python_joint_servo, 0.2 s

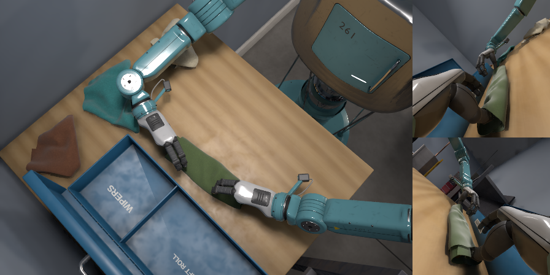R joints 50 21 -21 46 105 -74 -91, 592 -159 887, 17 59 -79, 22 76 61, 48, tips 15 15 125, 21 78 125, 4 78 125. L joints 86 26 -117 79 61 11 22, 563 -1 883, 24 -45 -86, -41 76 -51, 48, tips 15 -15 125, 21 -78 125, 4 -78 126. Torso joints 318. Base. Camera 700 41 1773, -22 -20 -96, -69 72 1
right.servo_j([0.864, 0.367, -0.361, 0.801, 1.829, -1.291, -1.589])
right.gripper.move(0.048)
right.move_thumb(0.015, 0.015, 0.125)
right.move_index(0.021, 0.078, 0.125)
right.move_middle(0.004, 0.078, 0.125)
left.servo_j([1.500, 0.459, -2.043, 1.385, 1.057, 0.196, 0.391])
left.gripper.move(0.048)
left.move_thumb(0.015, -0.015, 0.125)
left.move_index(0.021, -0.078, 0.125)
left.move_middle(0.004, -0.078, 0.126)
torso.move(0.318)
base.move(0.000, 0.000, 0.000)

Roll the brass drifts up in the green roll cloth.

right.servo_j([0.862, 0.361, -0.363, 0.809, 1.826, -1.283, -1.583])
left.servo_j([1.498, 0.457, -2.039, 1.384, 1.058, 0.193, 0.389])
left.move_thumb(0.015, -0.016, 0.124)
